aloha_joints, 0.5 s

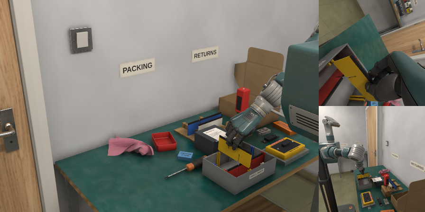R joints 99 43 -138 130 16 -15 28, 366 -8 132, 36 13 -92, -20 98 6, 0, tips 16 41 123, 21 55 125, 2 54 123, -10 40 66, -21 39 59. Torso joints 760. Base. Camera -396 777 721, 78 -49 -38, -53 -85 0
[1.725, 0.748, -2.410, 2.263, 0.276, -0.263, 0.480, 0.00, 0.016, 0.041, 0.123, 0.021, 0.055, 0.125, 0.002, 0.054, 0.123, -0.010, 0.040, 0.066, -0.021, 0.039, 0.059, 0.760, 0.000, 0.000, 0.000]

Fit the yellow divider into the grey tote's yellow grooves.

[1.668, 0.758, -2.392, 2.239, 0.243, -0.249, 0.464, 0.00, 0.016, 0.053, 0.118, 0.021, 0.049, 0.123, 0.003, 0.050, 0.121, -0.010, 0.040, 0.066, -0.021, 0.039, 0.059, 0.760, 0.000, 0.000, 0.000]
